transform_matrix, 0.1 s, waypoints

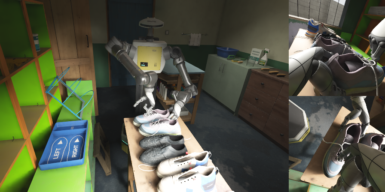R 652 -80 313, 3 -64 -77, 7 77 -63, 58, tips 10 0 134, 17 100 136, 7 47 80, -11 43 71. L 647 79 236, 6 -77 -63, -100 -7 -2, 66, tips 11 -7 134, 28 -89 135, 9 -90 135, -10 -93 131. Base. Camera 1611 -123 869, -90 6 -43, 4 100 5
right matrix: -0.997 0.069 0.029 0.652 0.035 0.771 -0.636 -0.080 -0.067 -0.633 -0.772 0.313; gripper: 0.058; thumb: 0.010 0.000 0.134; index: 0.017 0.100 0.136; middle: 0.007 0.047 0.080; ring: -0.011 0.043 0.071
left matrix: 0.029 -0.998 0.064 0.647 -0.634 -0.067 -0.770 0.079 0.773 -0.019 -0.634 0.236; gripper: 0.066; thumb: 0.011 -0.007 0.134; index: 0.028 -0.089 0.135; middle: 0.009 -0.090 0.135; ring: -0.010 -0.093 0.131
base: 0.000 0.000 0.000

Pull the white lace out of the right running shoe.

right matrix: -0.998 0.056 0.034 0.654 0.010 0.646 -0.763 -0.072 -0.064 -0.761 -0.645 0.324; index: 0.017 0.098 0.136
left matrix: 0.048 -0.997 0.055 0.646 -0.640 -0.073 -0.765 0.083 0.767 0.002 -0.641 0.217; gripper: 0.052; thumb: 0.017 -0.057 0.122; index: 0.023 -0.059 0.129; middle: 0.006 -0.071 0.131; ring: -0.011 -0.086 0.131
base: 0.000 0.000 -0.001
